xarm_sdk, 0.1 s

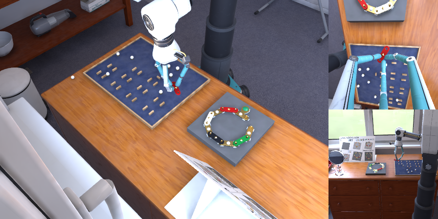R 355 -428 92, 0 14 -99, -14 -98 -14, 11, tips 0 -13 199, 8 7 197, -9 7 198. Base. Camera 998 -736 837, -58 24 -78, 42 91 -3
arm.set_servo_cartesian([355.3, -428.2, 91.7, -171.8, 1.3, -7.7])
arm.set_gripper_position(54)
arm.move_thumb(0.0, -13.5, 198.9)
arm.move_index(8.4, 6.8, 197.3)
arm.move_middle(-9.3, 7.0, 197.8)
base.move(0.0, 0.0, 0.0)

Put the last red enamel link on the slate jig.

arm.set_servo_cartesian([409.3, -382.4, 92.6, -167.6, 1.2, -9.6])
arm.set_gripper_position(0)
arm.move_thumb(0.0, -8.6, 197.4)
arm.move_index(6.6, 4.1, 196.6)
arm.move_middle(-6.5, 3.3, 197.1)
base.move(-0.2, 0.0, 0.0)
